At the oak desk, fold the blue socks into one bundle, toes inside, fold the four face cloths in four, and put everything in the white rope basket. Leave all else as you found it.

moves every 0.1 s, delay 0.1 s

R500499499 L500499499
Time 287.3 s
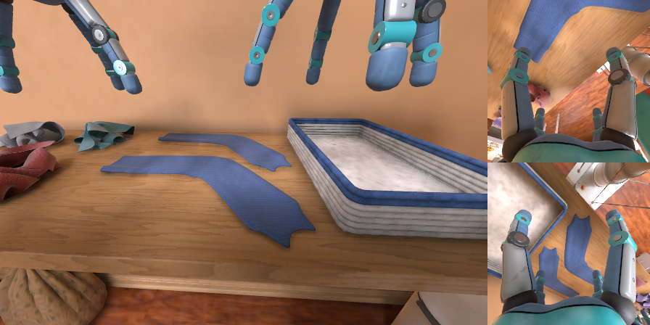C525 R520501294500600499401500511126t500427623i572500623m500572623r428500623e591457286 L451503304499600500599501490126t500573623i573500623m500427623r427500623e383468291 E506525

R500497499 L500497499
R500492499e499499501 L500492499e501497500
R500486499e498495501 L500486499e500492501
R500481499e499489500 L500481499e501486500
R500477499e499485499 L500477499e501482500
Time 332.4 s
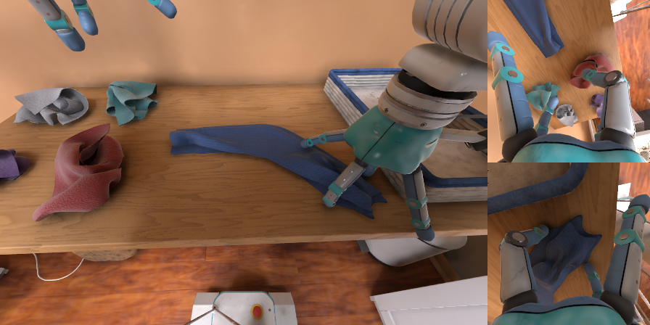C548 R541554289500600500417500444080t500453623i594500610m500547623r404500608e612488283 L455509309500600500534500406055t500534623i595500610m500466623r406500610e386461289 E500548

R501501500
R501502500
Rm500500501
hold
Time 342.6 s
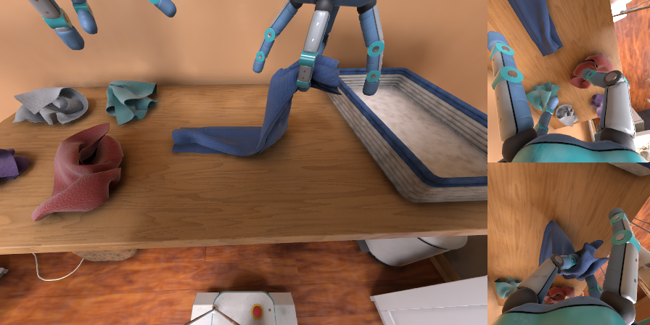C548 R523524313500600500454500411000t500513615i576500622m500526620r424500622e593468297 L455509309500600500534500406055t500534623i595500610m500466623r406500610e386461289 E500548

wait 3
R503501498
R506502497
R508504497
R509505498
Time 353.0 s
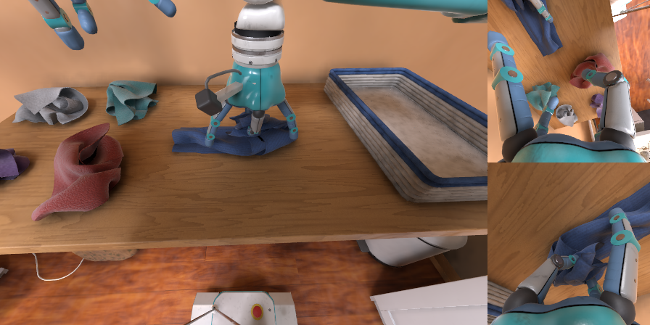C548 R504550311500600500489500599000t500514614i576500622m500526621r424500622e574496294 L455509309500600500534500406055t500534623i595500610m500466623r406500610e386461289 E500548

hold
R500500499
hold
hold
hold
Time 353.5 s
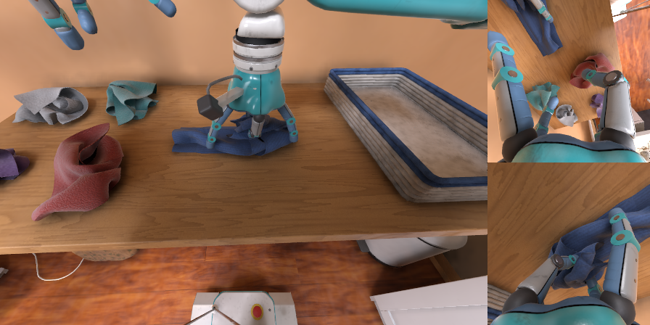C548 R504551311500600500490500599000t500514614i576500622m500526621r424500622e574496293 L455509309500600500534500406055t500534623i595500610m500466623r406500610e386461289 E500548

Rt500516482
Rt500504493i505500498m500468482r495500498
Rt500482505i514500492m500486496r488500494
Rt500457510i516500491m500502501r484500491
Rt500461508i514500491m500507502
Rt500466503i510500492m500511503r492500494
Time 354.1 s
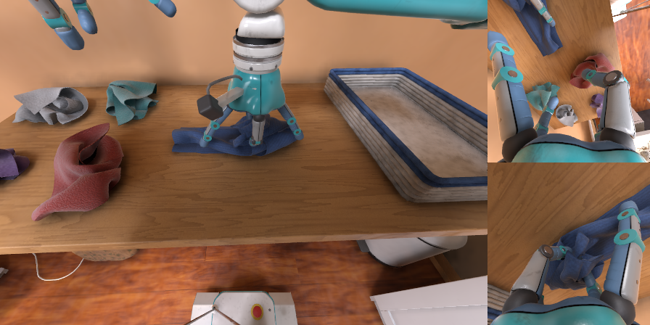C548 R504551311500600500490500599020t500489622i589500615m500522621r412500615e574496293 L455509309500600500534500406055t500534623i595500610m500466623r406500610e386461289 E500548

Rt500487500m500507502r494500495
Rt500497500m500502501r495500496
Ri502500498
Ri502500498
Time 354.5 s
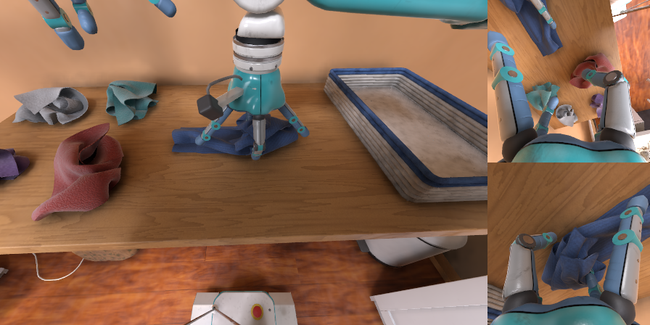C548 R504551311500600500490500599048t500468623i593500612m500530623r405500610e574496293 L455509309500600500534500406055t500534623i595500610m500466623r406500610e386461289 E500548

Ri502500498
Ri502500498
Ri504500496
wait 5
R500494500 L500500499500497500500
R500489501 L501501500500494500500
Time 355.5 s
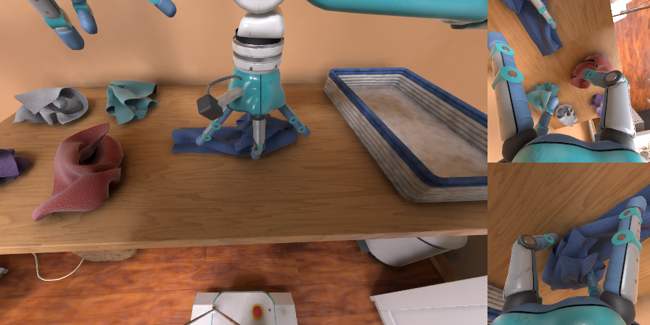C548 R504551311500600500490500599047t500470623i592500612m500530623r404500609e574496293 L455509309500600500535500406055t500534623i595500610m500466623r406500610e386461289 E500548

R500484503 L502503501500491500500
R500481503e500488505 L502505501500488500500
R500479502500499500500 L502506501500486500500
R501478502500497500500 L503507502500484500500
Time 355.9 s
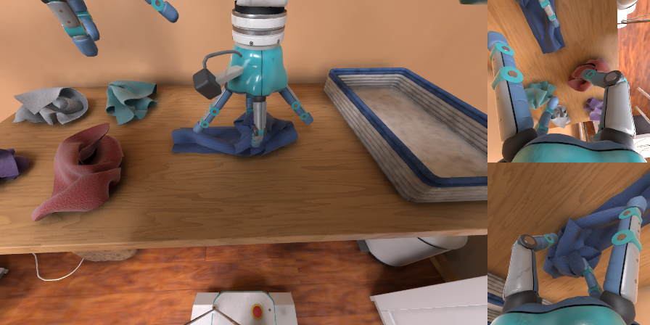C548 R504544312500600500489500599047t500470623i592500612m500530623r404500609e574493295 L456511310500600500549500413055t500534623i595500610m500466623r406500610e387462289 E500548

R503479500500492500500 L505509502500484500500
R507480498501486500500 L506509502500485500500
R511480496500483500500 L506509503500485500500
R515481496500483500500 L506509503500485500500
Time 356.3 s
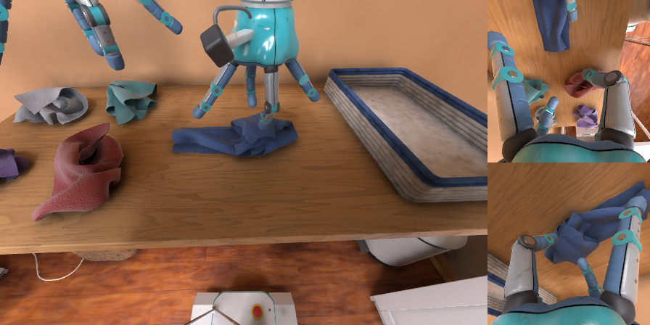C548 R506536312500600500475500597047t500470623i592500612m500530623r404500609e576488296 L458516312500600500568500427055t500534623i595500610m500466623r406500610e389464290 E500548

R518482495500483500500 L507510503500485500500
R520483495500483499500 L507510503500485500500
R521484495500483499500 L507510503500485500500
R520485494500483500500 L507510503500485500500
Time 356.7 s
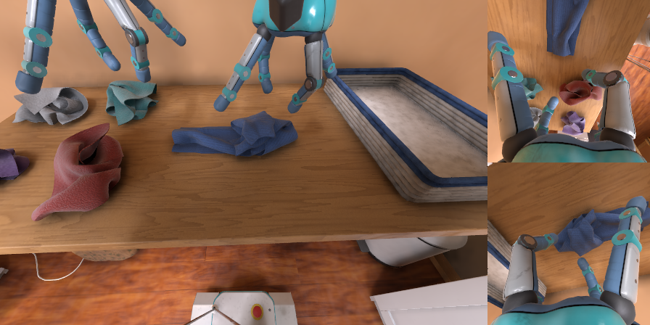C548 R514528311500600500450500587047t500470623i592500612m500530623r404500609e583483297 L461521313500600500583500444055t500534623i595500610m500466623r406500610e392467292 E500548

R519486495500483500500 L506510502500486500500
R518486495500483500500 L505510502500486500500
R516486495500483500500 L505511502500486500500
R516487495500483499500 L505511502500486500500
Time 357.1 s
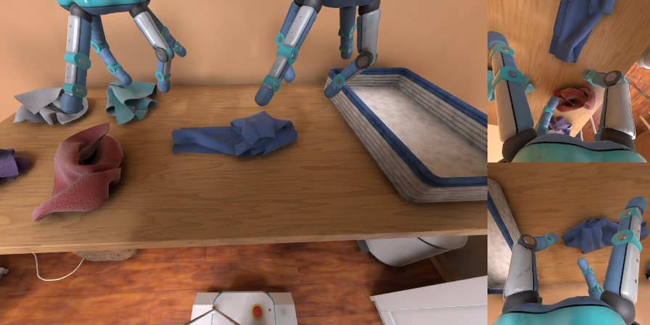C548 R522523309500600500430500571047t500470623i592500612m500530623r404500609e592480295 L463526315500600500593500464055t500534623i595500610m500466623r406500610e394470293 E500548

R517488495500483499500 L505510502501487500500
R517489494500484500500 L505510502501487500500
R517489494500484500500 L504511501500486500500
R517490494500483500500 L504511501500487500500
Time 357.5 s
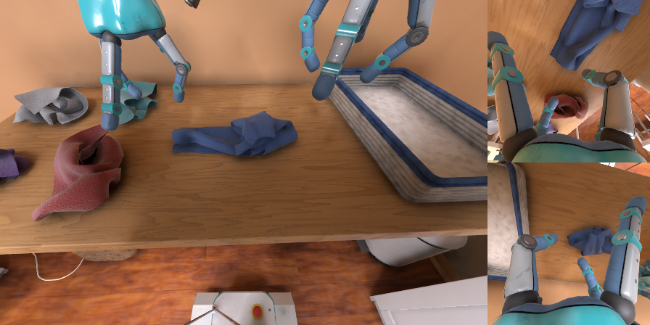C548 R531517306500600500412500548047t500470623i592500612m500530623r404500609e601475293 L466532316500600500599500487055t500534623i595500610m500466623r406500610e397475294 E500548

R515491495500485500500 L504510501500488500500
R513493495500487499500 L503508501500489500500
R511495496500490499500 L502505500500492500500
R507496496500493500500 L502503500500495500500
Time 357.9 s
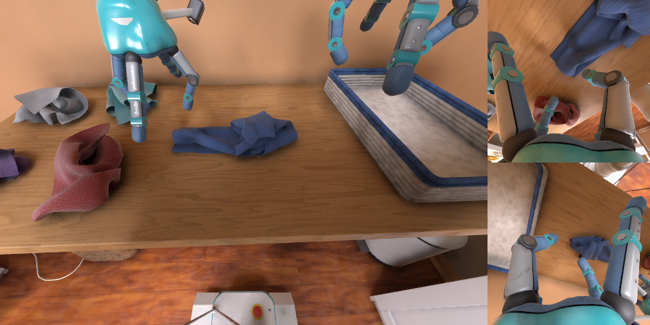C548 R536515305500600500405500531047t500470623i592500612m500530623r404500609e605474291 L467536317500600500600500501055t500534623i595500610m500466623r406500610e399477294 E500548

R504497498500496500500 L501502499500497500500
L500500499
hold
hold
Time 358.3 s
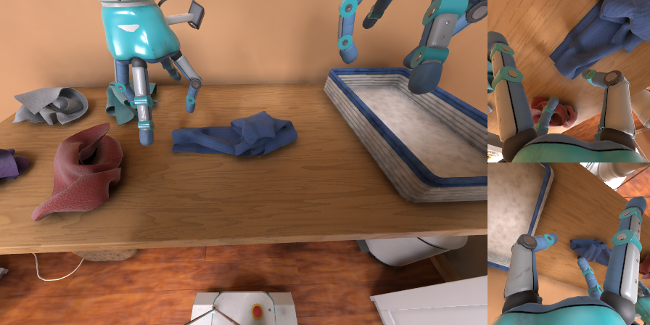C548 R538514304500600500403500526047t500470623i592500612m500530623r404500609e607473290 L467537317500600500600500505055t500534623i595500610m500466623r406500610e399478294 E500548

R504497499500499500500 L505495498t500504500m500495500
R508495499500497500500 L510492497500501500500t500511500m500488500
R512494499500495500500 L516489497
R515493499500494500500 L520488496500502500500
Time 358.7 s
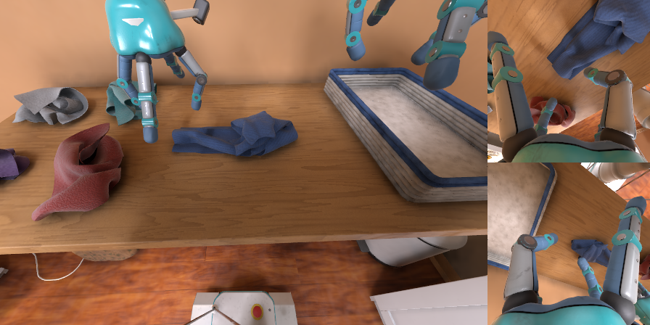C548 R540513304500600500403500523047t500470623i592500612m500530623r404500609e609472289 L470535316500600500600500504067t500540623i595500610m500460623r406500610e401477295 E500548

R518491499500493500500 L524488495500503500500
R520490499500492500500 L528490495
R522491499500492500500 L529493495501502500500
R522492499500493500500 L529497495
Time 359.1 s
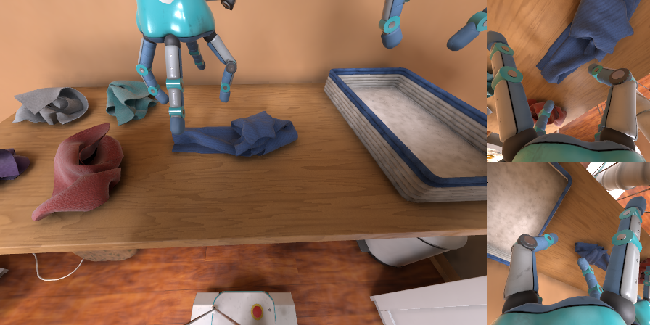C548 R549510304500600500401500511047t500470623i592500612m500530623r404500609e617469284 L483531315500600500600500501077t500545623i595500610m500455623r406500610e413476299 E500548

R521491499500495500500 L529500495500501500500
R521492499500496500500 L529501495
R519493499500496500500 L527503496
R517494499500496499500 L524504497
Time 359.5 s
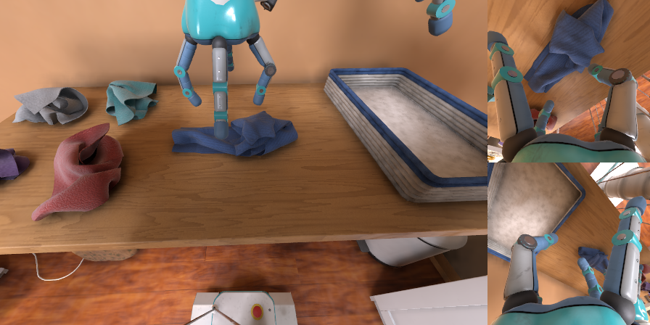C548 R557507304500600500400500504047t500470623i592500612m500530623r404500609e623467279 L494531313500600500600500500077t500545623i595500610m500455623r406500610e422476300 E500548

R513495499500497499500 L518504497
R509496499 L513504498
R504497499500499500500 L507502499
hold
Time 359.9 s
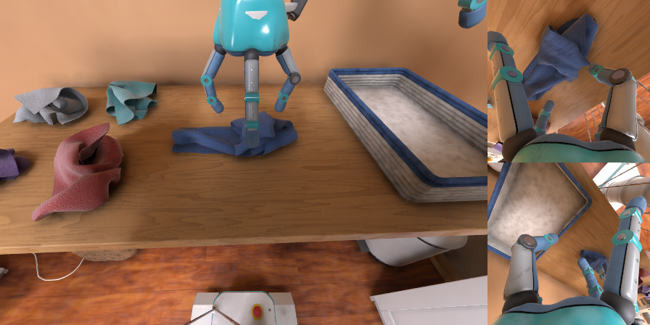C548 R562506304500600500400500500047t500470623i592500612m500530623r404500609e627466275 L501534312499600500600501500077t500545623i595500610m500455623r406500610e430477300 E500548

hold
hold
Lt500505500i505500495m500496500r495500495
hold
R500499499 Li504500496r495500495
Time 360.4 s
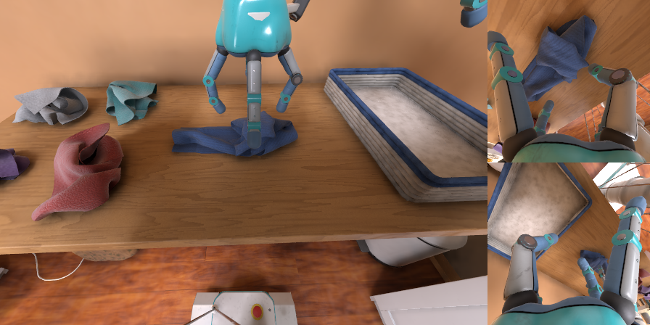C548 R562505304500600500400500500047t500470623i592500612m500530623r404500609e627466275 L501534313500600500600500500079t500546623i595500609m500454623r405500610e431478300 E500548

hold
hold
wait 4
L500501499500500499500
L501504500500500498500
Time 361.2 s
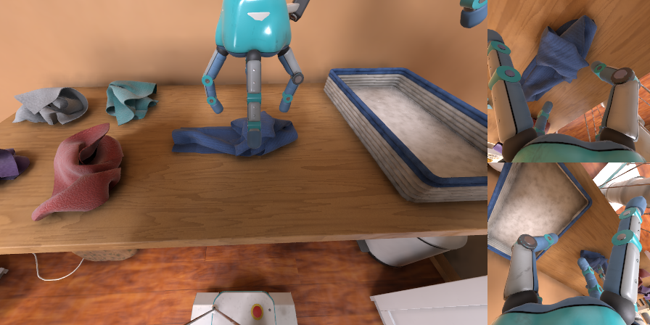C548 R563506304500600500400500500047t500470623i592500612m500530623r404500609e627466275 L501534313500600500600500500086t500550623i597500607m500451623r403500608e431478300 E500548

L501509502500500496500
L500513503500500495500
L500514502500500495500
L500514501500500495500
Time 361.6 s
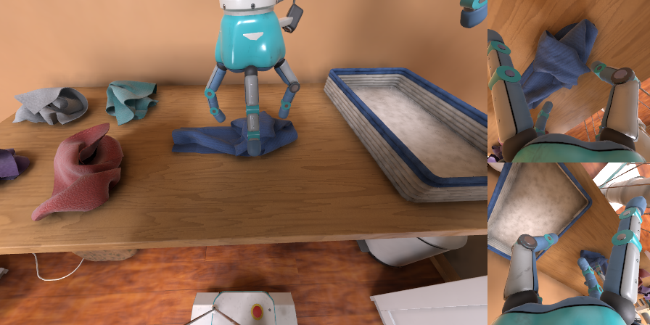C548 R562506304500600500400500500047t500470623i592500612m500530623r404500609e627466275 L502539314506600500600494500086t500550623i597500607m500451623r403500608e429481300 E500548

L500514500500500496500
L500514499500500497500
L500514499
L500514499501500499500
